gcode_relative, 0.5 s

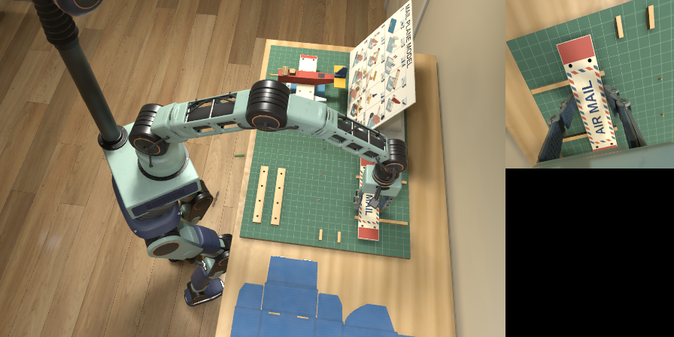R 534 -359 903, 0 1 -100, -83 56 0, 59. Base. Camera -35 -756 2176, 21 45 -87, 90 -44 -1

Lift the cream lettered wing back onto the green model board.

G91 G1 X0.1 Y-0.4 Z-4.2 A0.0 B0.0 C0.0 S53.2
